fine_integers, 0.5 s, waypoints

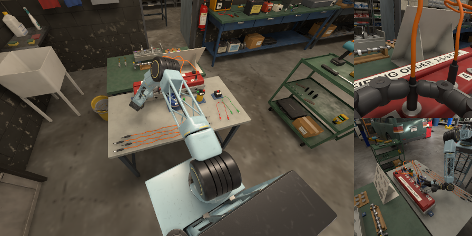R 945 -77 182, 66 -75 -6, -75 -66 -2, 7, tips 0 -17 156, 30 108 170, 0 14 159, -30 94 176. Base. Camera 3 171 975, 53 -27 -81, -45 -89 0
94480,-7694,18232,17745,-8154,16868,689,0,-1656,15621,3034,10820,17016,0,1364,15925,-3034,9426,17637,0,0,0

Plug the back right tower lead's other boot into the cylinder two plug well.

93680,-6741,18627,17780,-8108,16795,743,0,-1764,15623,3034,10881,16984,0,1273,15938,-3034,9484,17559,3,-1,1
